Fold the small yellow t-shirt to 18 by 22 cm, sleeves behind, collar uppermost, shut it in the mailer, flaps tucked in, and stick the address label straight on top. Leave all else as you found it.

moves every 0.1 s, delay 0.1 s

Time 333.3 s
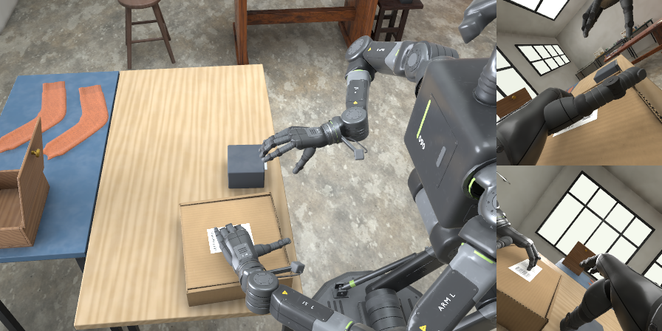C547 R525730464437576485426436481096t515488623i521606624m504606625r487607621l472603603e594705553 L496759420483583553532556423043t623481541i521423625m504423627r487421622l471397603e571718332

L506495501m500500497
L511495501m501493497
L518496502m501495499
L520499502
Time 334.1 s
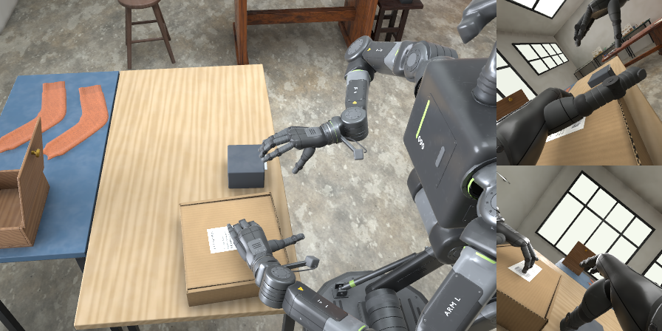C547 R525730464437576485426436481096t515488623i521606624m504606625r487607621l472603603e594705553 L505758421484584552533554423044t623481541i521423625m504422625r487421622l471397603e575717326

L500507500
L500506499
L500507499
L500509500m499502501
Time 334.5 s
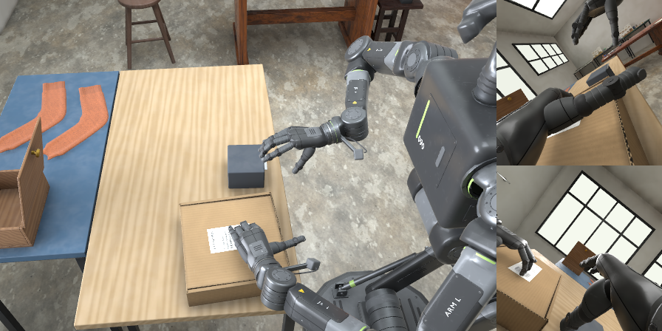C547 R525730464437576485426436481096t515488623i521606624m504606625r487607621l472603603e594705553 L506760421483584552533555423044t623481541i521423625m504421625r487421622l471397603e576719327

L500510500m499505501
L500510500m498506501
L499510500i500499500m499509502
Lm499509502
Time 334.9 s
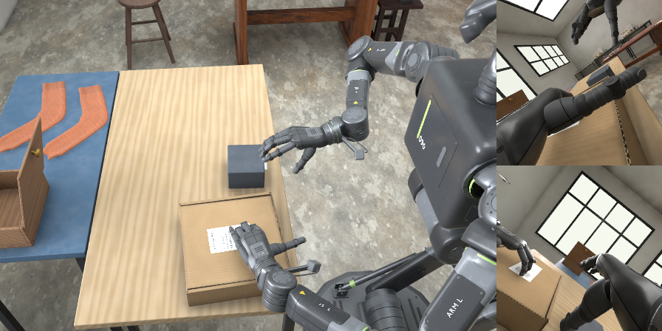C547 R526730464437576485426435481096t515488623i521606624m504606625r487607621l472603603e594705553 L506761421482583553532556424045t623481541i521423625m504420625r487421622l471397603e577720328

hold
Lm500510500
hold
Li500501500m500511498
Lm500511497
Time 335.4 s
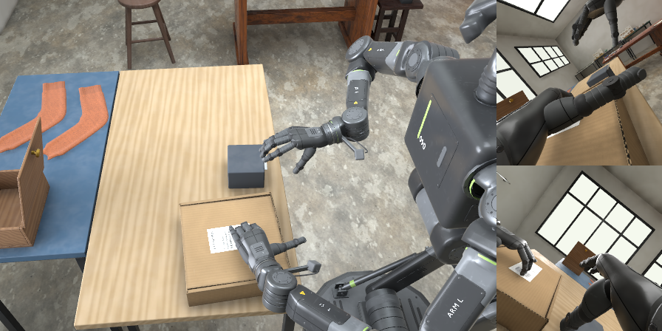C547 R526730464437576485426435481096t515488623i521606624m504606625r487607621l472603603e594705553 L506760421482582554531557424044t623481541i521422625m504422626r487421622l471397603e577720328

hold
hold
Lm500511499
Lm500511500
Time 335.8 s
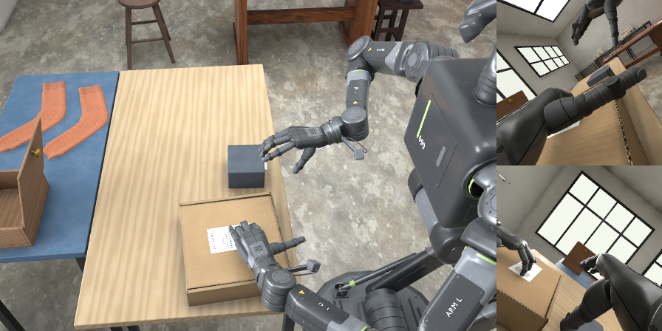C547 R525730464437576485426435481096t515488623i521606624m504606625r487607621l472603603e594705553 L506760422482582554531556424044t623481541i521423625m504422624r487421622l471397603e577720328

Lm499509501
Lm499508502
Lm499508502
hold
hold
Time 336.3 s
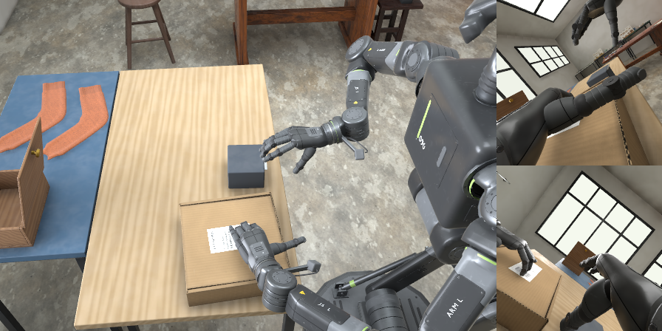C547 R526730464437576485426435481096t515488623i521606624m504606625r487607621l472603603e594705553 L506760421482582554531557424044t623481541i521423625m504422626r487421622l471397603e577720328

Lm500509500
Lm500509499
Lm500509497
Lm499510497
Lm499510497
Lm499511498
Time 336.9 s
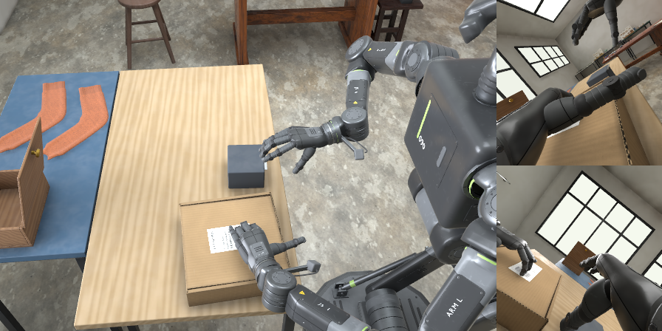C547 R525730464437576485426435481096t515488623i521606624m504606625r487607621l472603603e594705553 L506760422482582554531557424044t623481541i521423625m504422624r487421622l471397603e577720328

Lm500511500
Lm500509502
Lm500508502
Lm500508502
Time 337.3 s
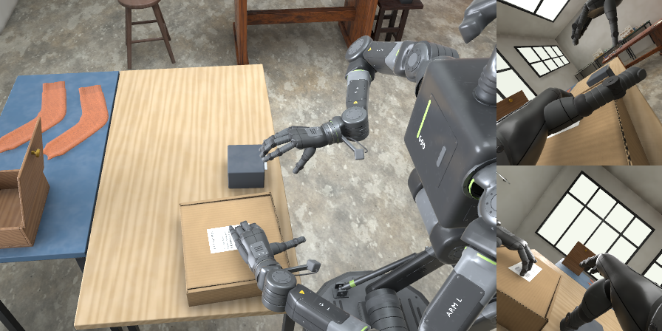C547 R526730464437576485426435481096t515488623i521606624m504606625r487607621l472603603e594705553 L506760422482583554531556424044t623481541i521423625m504422625r487421622l471397603e577720328

Lm500508502
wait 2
Lm500509499
Lm500509498
Lm499509497
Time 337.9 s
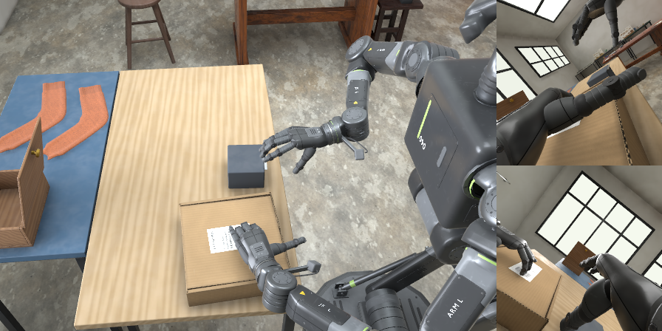C547 R526730464437576485426435481096t515488623i521606624m504606625r487607621l472603603e594705553 L506760421482582554531557424044t623481541i521423625m505422626r487421622l471397603e577720328

Lm499509496
Lm499510497
hold
Lm499510501
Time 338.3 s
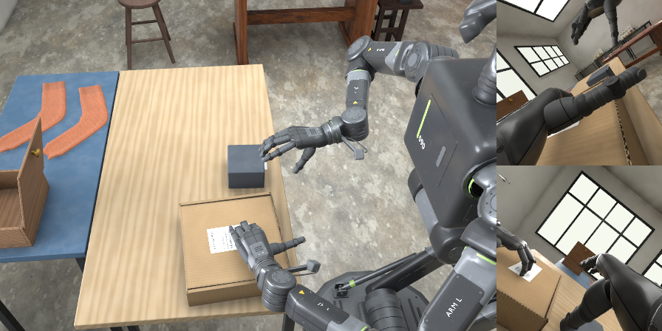C547 R525730465437576485426435481096t515488623i521606624m504606625r487607621l472603603e594705553 L506761422482583554531556424044t623481541i521423625m504421623r487421622l471397603e577720328

Li500499500m499508502
Lm499508502
Lm500508502
Lm500508502
Lm501508502
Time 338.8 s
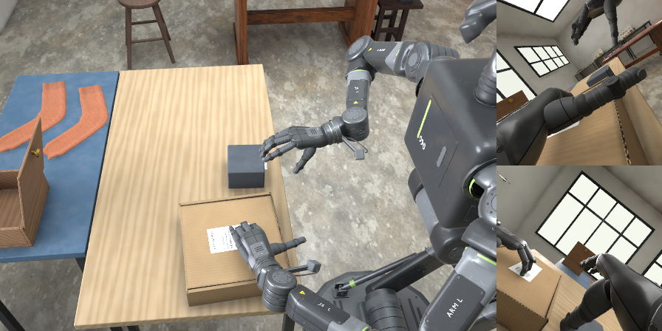C547 R526730464437576485426435481096t515488623i521606624m504606625r487607621l472603603e594705553 L506760421482582554531556424045t623481541i521422625m504421625r487421622l471397603e577720328

Li500501500m501508501
Lm501509500
Lm500509499
Lm499510498
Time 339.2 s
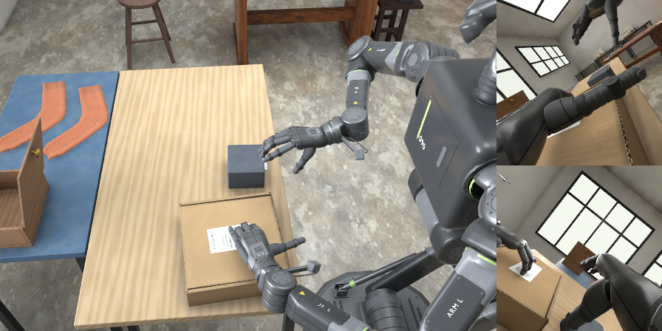C547 R525730464437576485426435481096t515488623i521606624m504606625r487607621l472603603e594705553 L506760421482582554532557424044t623481541i521423625m505422626r487421622l471397603e577720328

Lm498510497
Lm497510497
Lm497511497
Lm498511499
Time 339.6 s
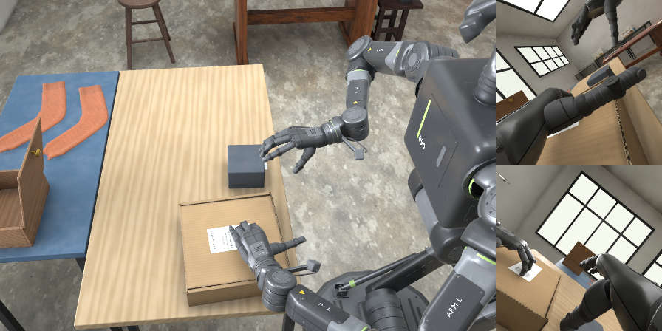C547 R526730465437576485426435481096t515488623i521606624m504606625r487607621l472603603e594705553 L506761422482582554531556424044t623481541i521423625m502422624r487421622l471397603e577720328

Lm500510501
Lm502508502
Lm503508502
Lm504508502
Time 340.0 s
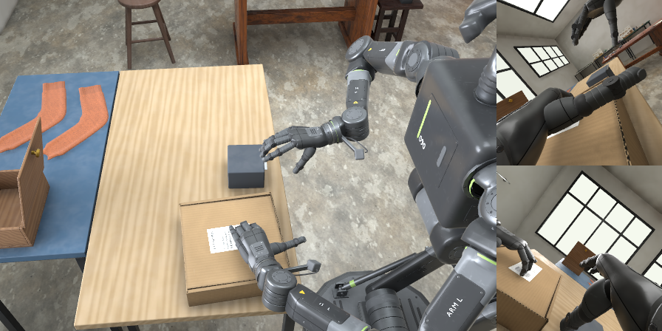C547 R526730464437576485426435481096t515488623i521606624m504606625r487607621l472603603e594705553 L506760421482582554531556424044t623481541i521423625m504421625r487421622l471397603e577720328

Lm503508502
Lm501508501
Lm498509500
Lm496510498
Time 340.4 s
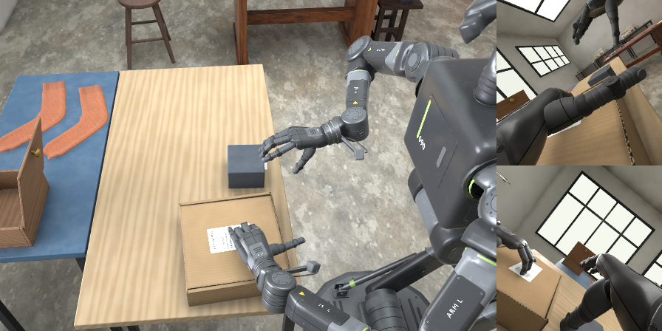C547 R525730464437576485426435481096t515488623i521606624m504606625r487607621l472603603e594705553 L505760421482582554532557424044t623481541i521423625m506421627r487421622l471397603e577720328

Lm496511497
Lm496511496
Lm497511496
Lm499511497
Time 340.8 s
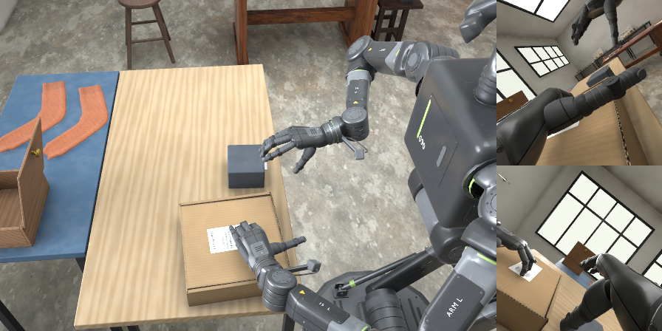C547 R526730465437576485426435481096t515488623i521606624m504606625r487607621l472603603e594705553 L506761422482582554531556424044t623481541i521423625m502422623r487421622l471397603e577720328

Lm501511500
Lm503508502
Li500499500m505508502
L499508498m505508502
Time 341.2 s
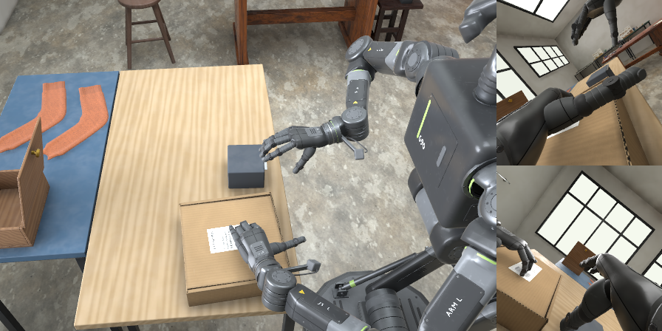C547 R525730464437576485426435481096t515488623i521606624m504606625r487607621l472603603e594705553 L506760421482583553531556424044t623481541i521423625m505421625r487421622l471397603e577720328

L500504499m504508502
L502499501m500508502
L503494501m497508500
L502488501m495507498
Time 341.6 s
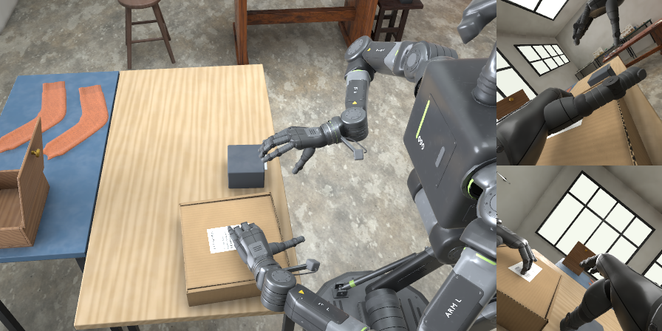C547 R525730464437577485426436481096t515488623i521606624m504606625r487607621l472603603e594705553 L506759421483583552532555423043t623481541i521422625m506425628r487421622l471397603e576718327

L500482499m495501497
L500477498m498496498
L501474497i500501500m501494500
L501478497
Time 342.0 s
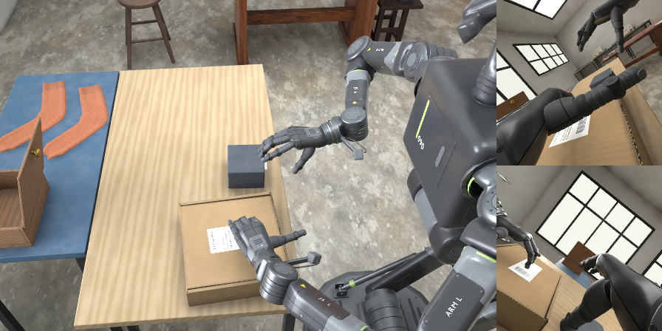C547 R525730464437576485426436481096t515488623i521606624m504606625r487607621l472603603e594705553 L506751421484584552533554423043t623481541i521422625m503425625r487421622l471397603e574712323

L501488499
Lm501499500
hold
Lm500499500
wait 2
L500499499
